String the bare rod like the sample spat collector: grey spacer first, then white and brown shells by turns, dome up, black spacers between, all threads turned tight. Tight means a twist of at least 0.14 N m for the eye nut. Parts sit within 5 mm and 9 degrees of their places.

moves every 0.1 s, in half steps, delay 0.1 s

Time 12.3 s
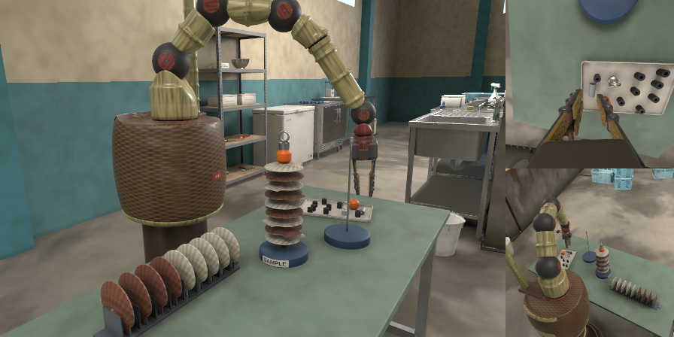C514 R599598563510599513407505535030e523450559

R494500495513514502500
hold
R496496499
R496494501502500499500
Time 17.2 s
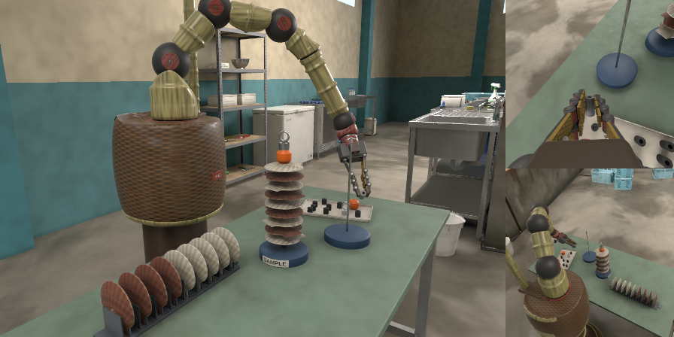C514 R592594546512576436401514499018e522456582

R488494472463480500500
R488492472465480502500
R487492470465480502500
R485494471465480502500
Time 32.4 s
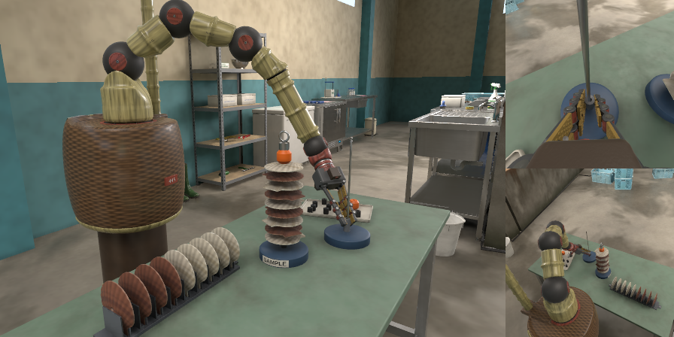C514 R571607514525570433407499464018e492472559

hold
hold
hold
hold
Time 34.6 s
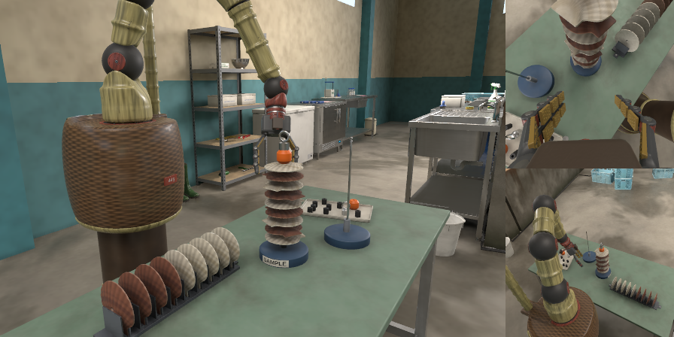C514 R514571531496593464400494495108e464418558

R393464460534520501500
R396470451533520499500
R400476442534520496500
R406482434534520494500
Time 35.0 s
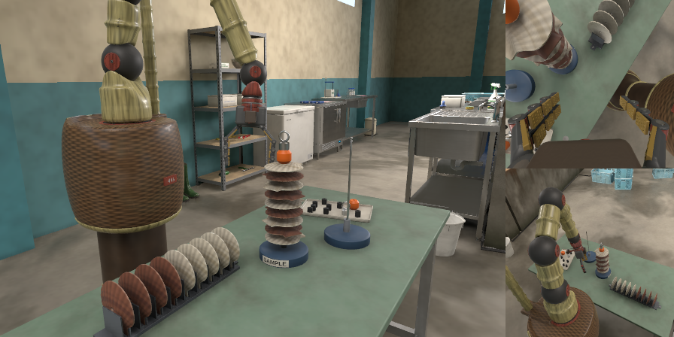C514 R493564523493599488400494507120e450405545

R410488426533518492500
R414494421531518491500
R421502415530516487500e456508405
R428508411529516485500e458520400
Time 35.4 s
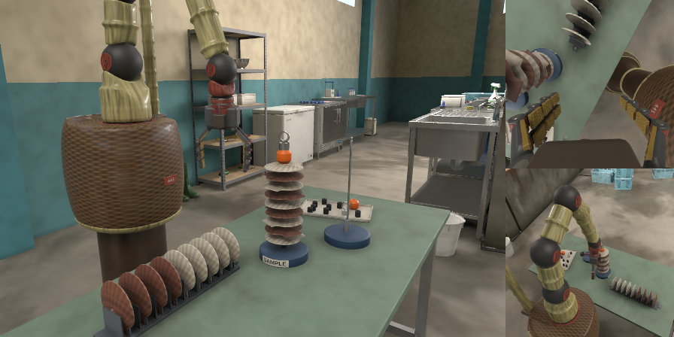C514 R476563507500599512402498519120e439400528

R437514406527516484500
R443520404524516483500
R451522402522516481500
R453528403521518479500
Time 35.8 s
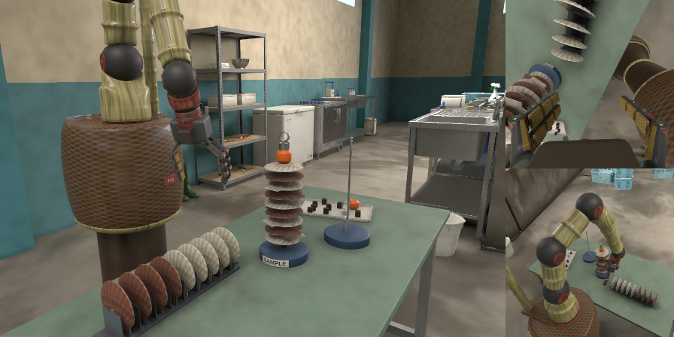C514 R462567485517593532405506531120e426409502

R458530400519518478500
R462532399517518478500
R468534399512518478500
R473536400510518478500
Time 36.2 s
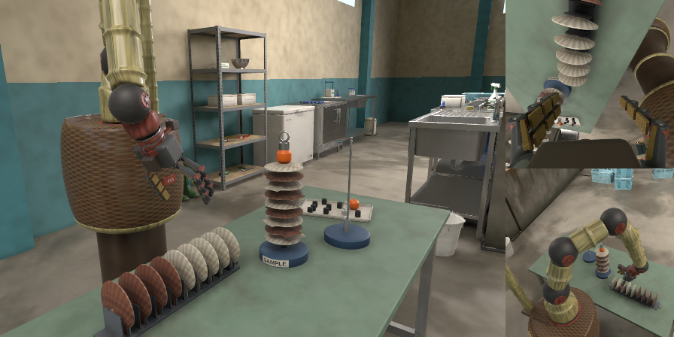C514 R455573466533585541411514543120e418419487

R475536401510518476500
R479534406508518479500
R484526430506514484500
R491514455503510489500
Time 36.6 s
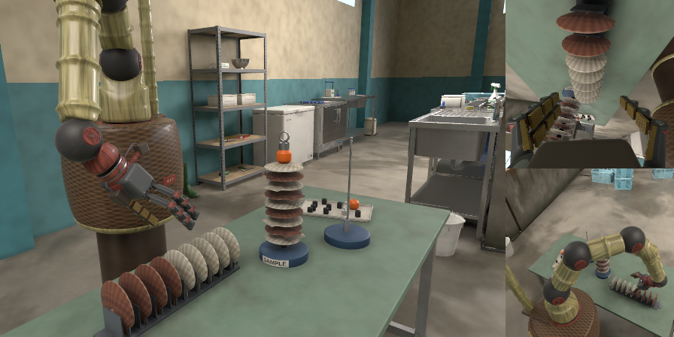C514 R451581445551575542420523555120e408436470

R497504482
hold
hold
hold
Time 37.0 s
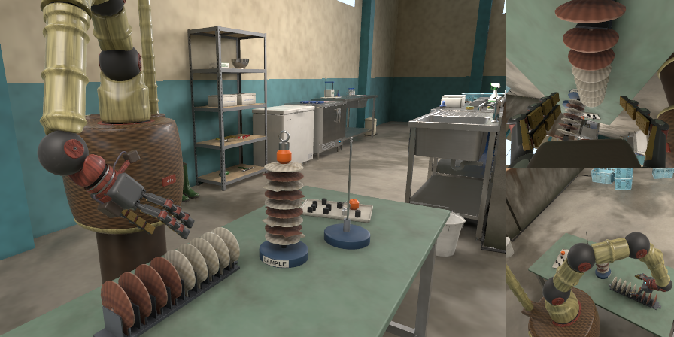C514 R450582441555573541422526557120e405442466

R499498502
hold
hold
hold
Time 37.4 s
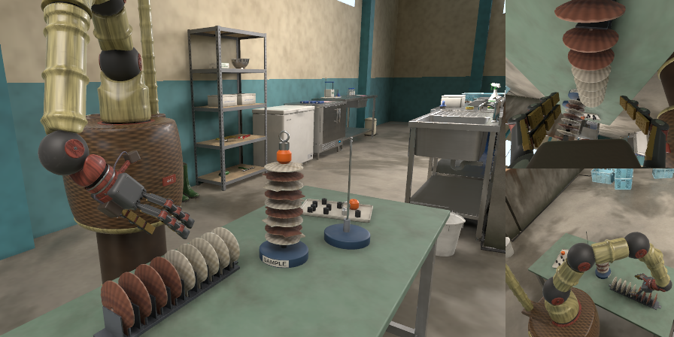C514 R450582441555573541422526557120e405442466

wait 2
R501496504
R502496506
hold
R500498506
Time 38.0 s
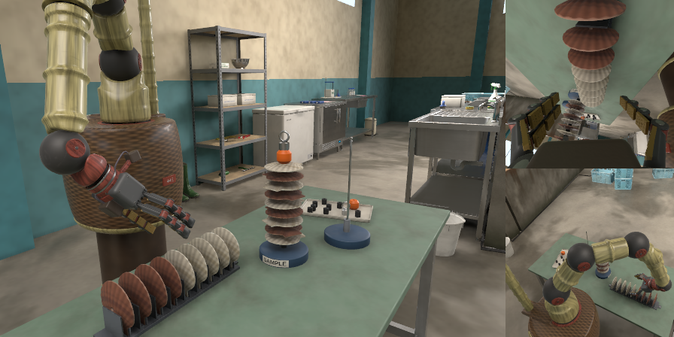C514 R450582442554573541422526557120e405442467

hold
hold
R501510502
R502528501500500500496
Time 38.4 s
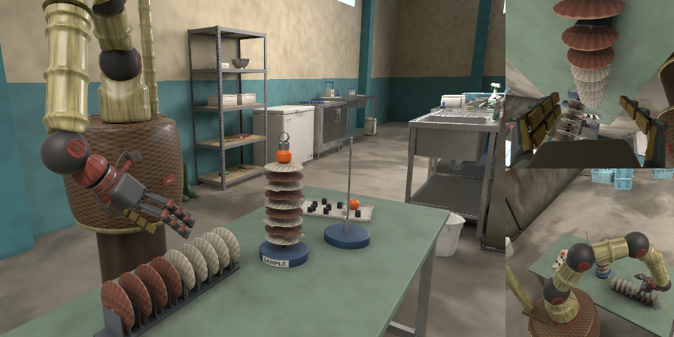C514 R450583442554573541422526557120e405442467

R509558502
R512580499
R515590496
R516582491
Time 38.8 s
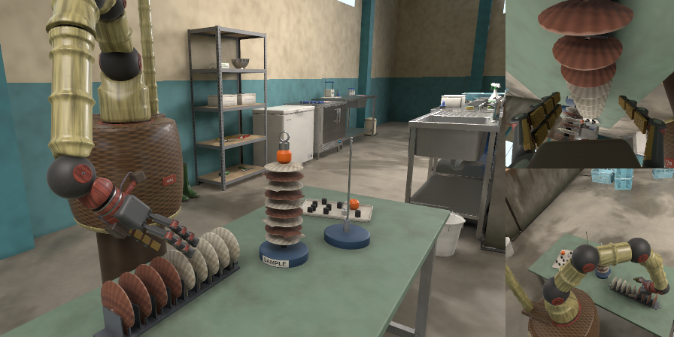C514 R452596441554573542422525557116e407451463

R512558492
R508534498
R502512499
hold
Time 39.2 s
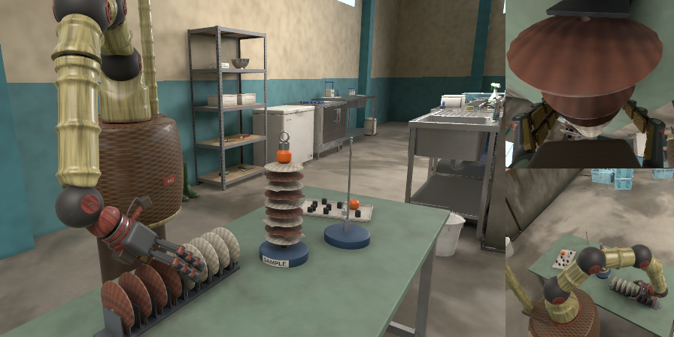C514 R455607440554573542422525557116e409464459

R498496501498500501500
R501496502498500501478
hold
hold
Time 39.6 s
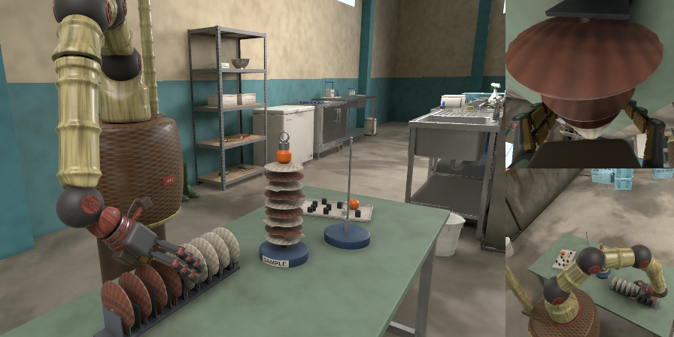C514 R455608440554573541422526557116e409464459

hold
hold
hold
hold
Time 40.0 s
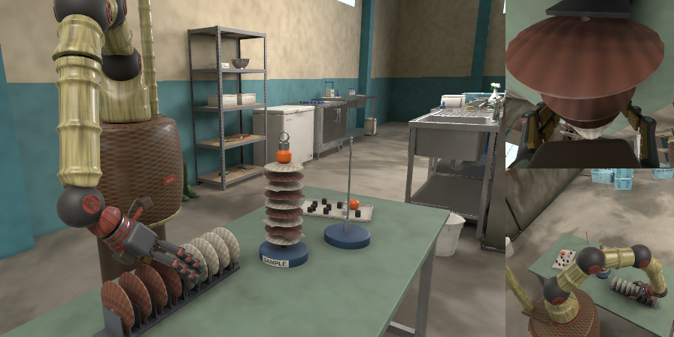C514 R455608440554573541422526557104e409464459

R499498502
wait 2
R499482502
R499460502
R500426500
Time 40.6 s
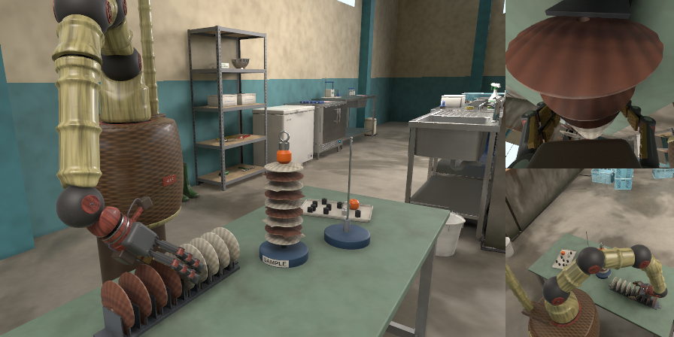C514 R455607440554573541422526557104e409463459

R499400502
R501382502
R501378504502498499500
R511380501501496502500
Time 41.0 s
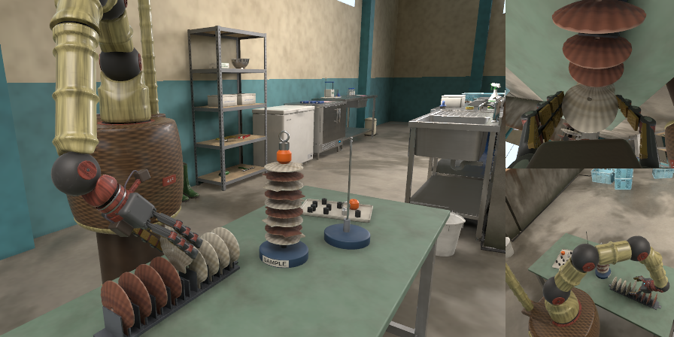C514 R455589440554574540422526557104e408448464

R525384501497492505500
R548396501493488512500
R570408503489484518500
R586422502486480523500
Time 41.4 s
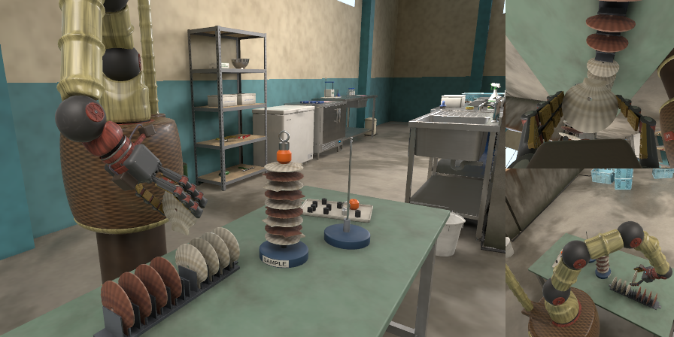C514 R459567440549577540419524553104e412429473

R595432504482480524500
R597438505480480525500
R598438507478480523500
R596442509475480522500
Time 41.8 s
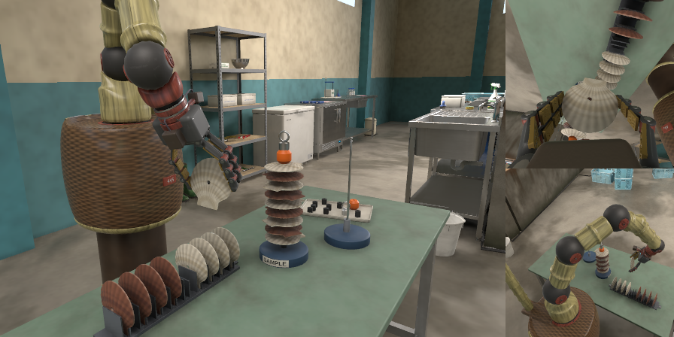C514 R478553440530589536409515539104e426418484

R598444513473480520500
R597444518470482517500
R596446522469482515500
R595450526467482514500
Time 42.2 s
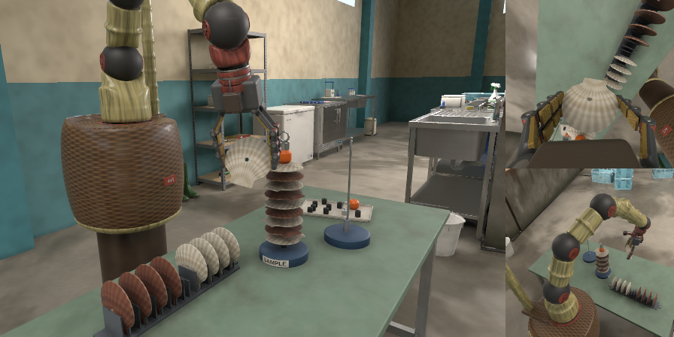C514 R499542442511597521403506524104e439412496

R592454531467482514500
R592456536466482512500
R591458540465482510500
R587464548464482506500
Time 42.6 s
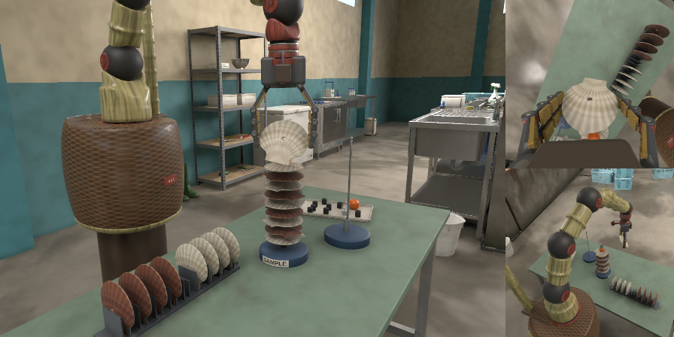C514 R518533448500600498401500511104e449409508

R583468557466482504500
R578476567465480502500
R575482572465480500500
R569490580466480497500
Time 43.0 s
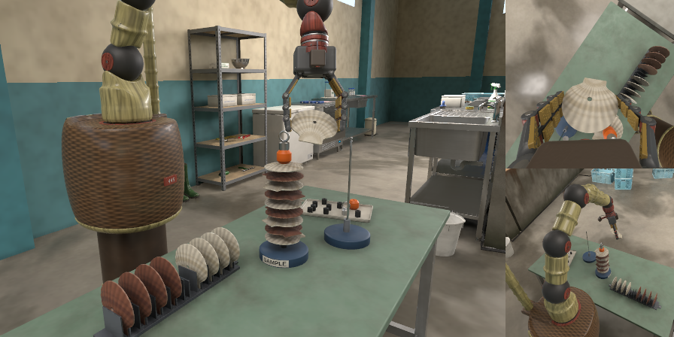C514 R536527459498596473400498498104e457407522

R563494586465478495500
R552504593467478495500
R543510598469476492500
R534520603471476492500
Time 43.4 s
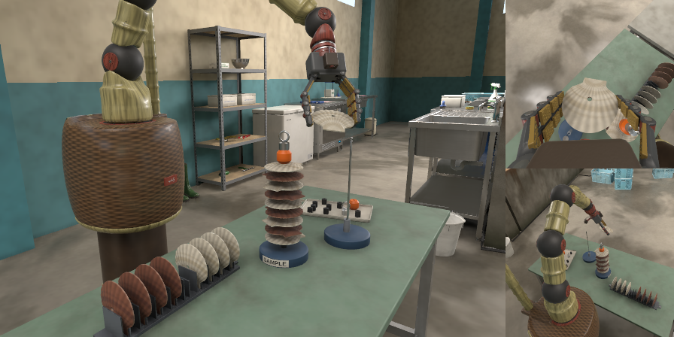C514 R551527480507585449402498482104e461408540

R530524604472476489500
R538526601476480490500
R549522596483484492500
R558518579488490495500
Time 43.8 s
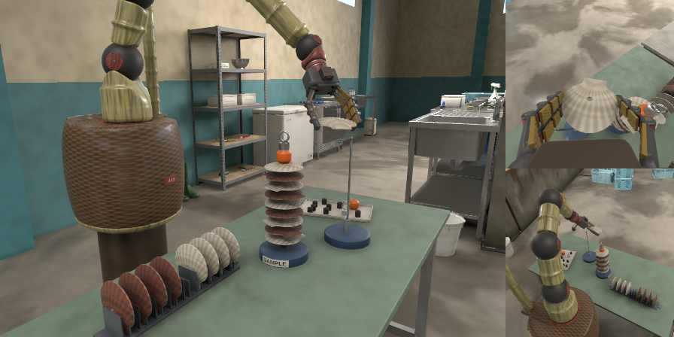C514 R559532501522573436405499468104e464414553

R561512559493494498500
R546504537499496498500
R529498521
R513494509
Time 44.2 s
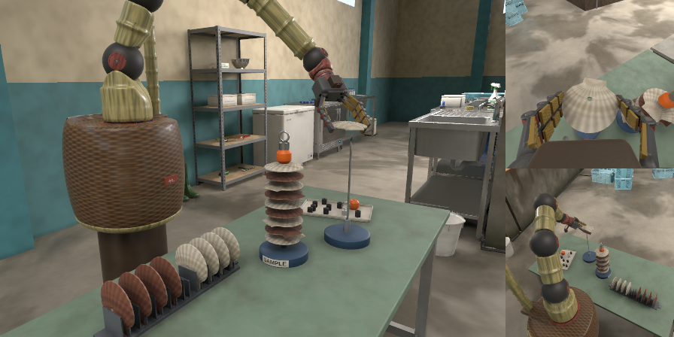C514 R569535513524570433407499464104e470419558

R506494505
hold
R498498501
hold
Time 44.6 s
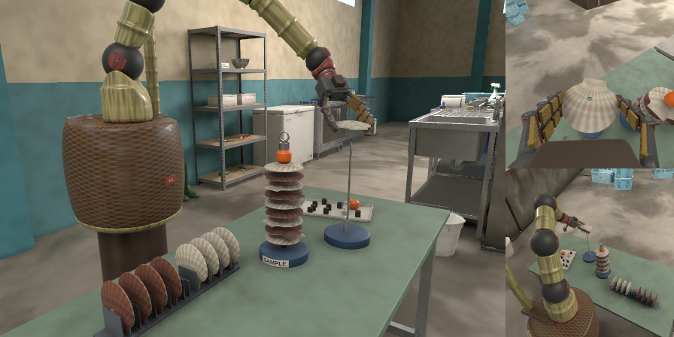C514 R572535514526571434407500464104e471420558

hold
hold
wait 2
R494496495
R493496496
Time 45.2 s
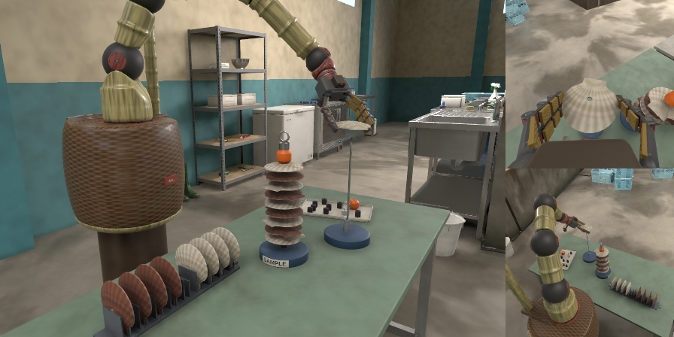C514 R572535514525571434407500464104e471420558

hold
hold
hold
R495512497
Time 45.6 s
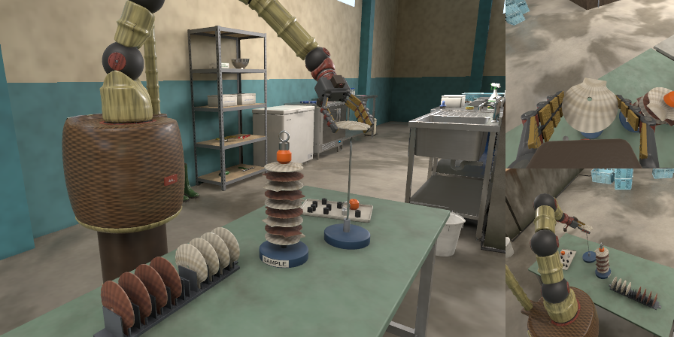C514 R571535514525571434407500464104e471420558

R494528495
R494544495498500501500
R497542497
R496536499500500500500
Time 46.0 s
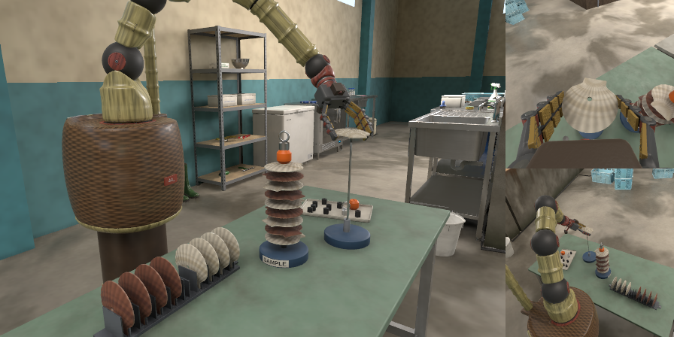C514 R571542513525570434407499464104e473423558

R494524500
hold
R494504500
hold
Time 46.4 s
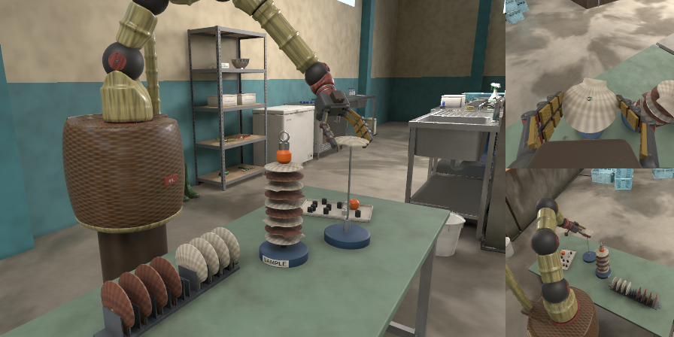C514 R571546513525570434407499464104e475426558

hold
R495512497
R495532497
R493566498
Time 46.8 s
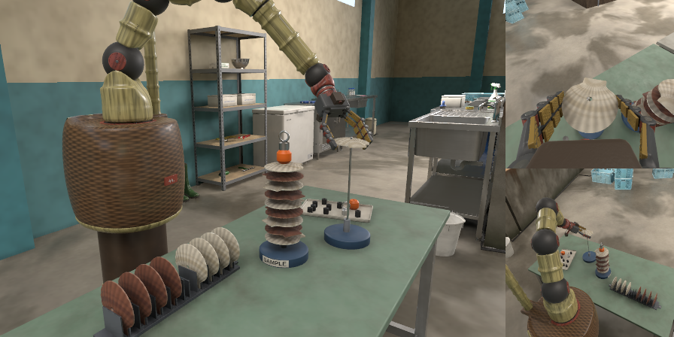C514 R571548513525571434407499464104e475427558

R493594498
R493618496
R493616496
R491612498
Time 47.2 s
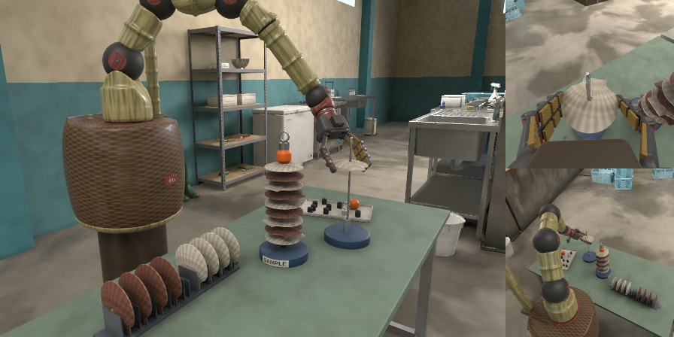C514 R571568513524571434407499464104e481439558

R491610498
R491614498
R491614498
R491604498
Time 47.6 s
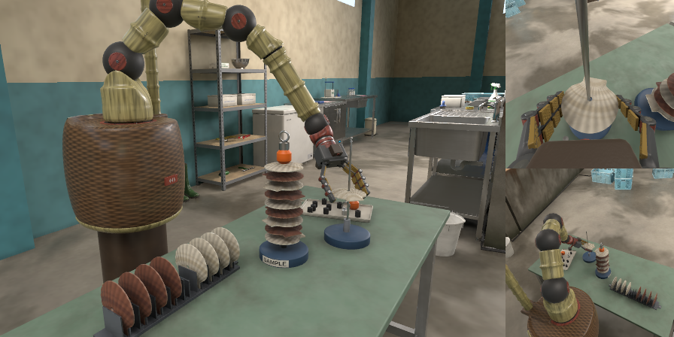C514 R571594513525570434407499464104e488462558

R491588496
R491562496
R491540496500500500514
R491518498
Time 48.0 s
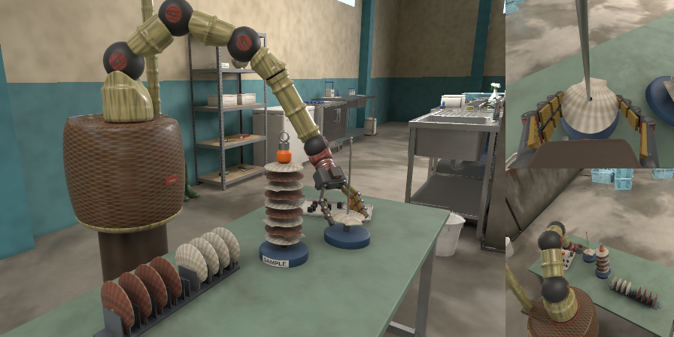C514 R572607513525570434407499464104e490472558

hold
R491498496
hold
hold
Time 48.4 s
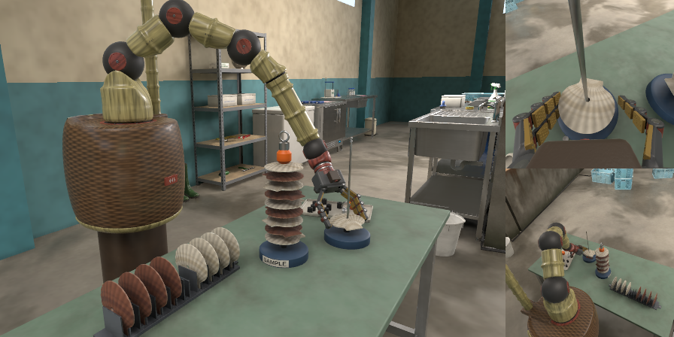C514 R570609513525570434407499464118e491475558

hold
hold
hold
hold
hold
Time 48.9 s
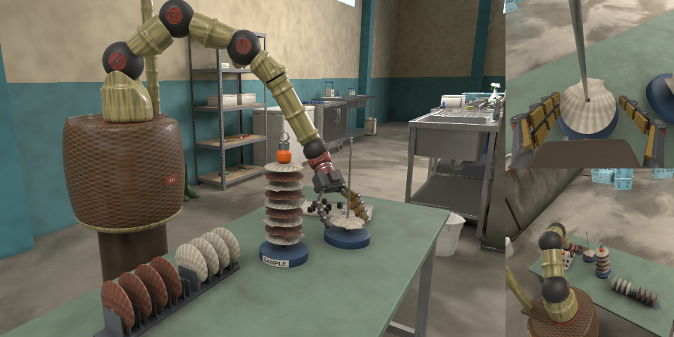C514 R571609513525570434407499464118e491475558

hold
R493488510
R489480526
R479464550
R470454569
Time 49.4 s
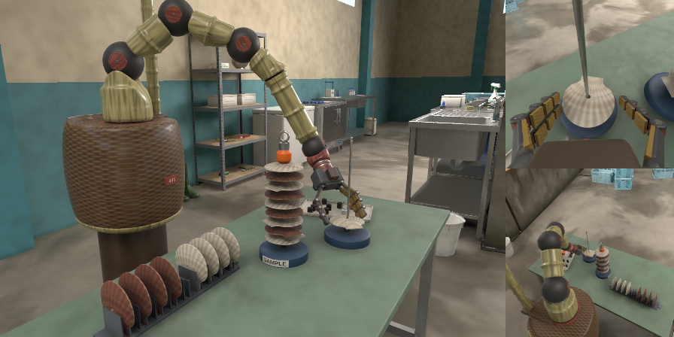C514 R570607516525570434407499464118e490473560

R471448586
R475454595500502500460
R488470601500504500460
R502484606500504500460
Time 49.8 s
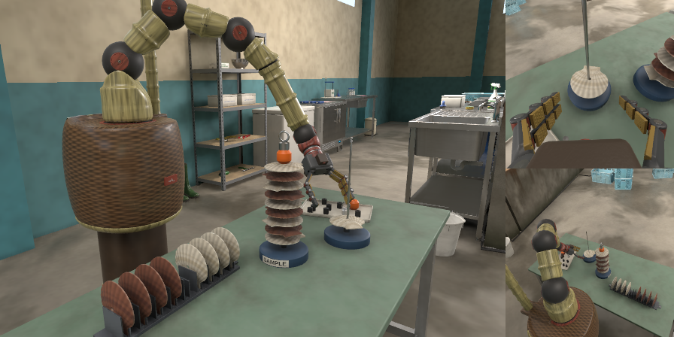C514 R564598534525570434407500464118e486464569

R511496609501504502500
R515502608501504502500
R517502608502504499460
R514500606502504499460e512536563
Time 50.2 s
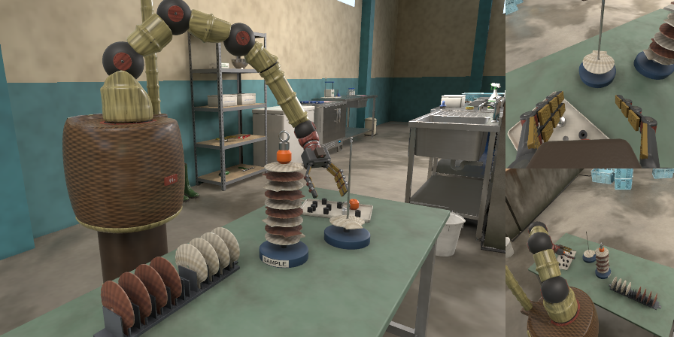C514 R567598556523570433406499467101e487466583

R513500602502504499460e515536560
R513500594500504500460
R508502571500502500460
R507496546501502498461
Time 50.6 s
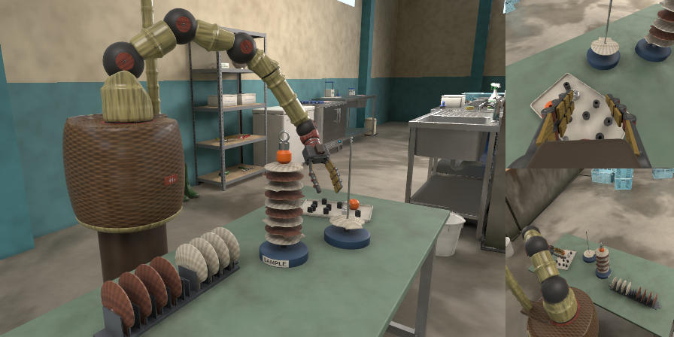C514 R570599577520570432405499470065e488472595

R501496518
hold
hold
hold
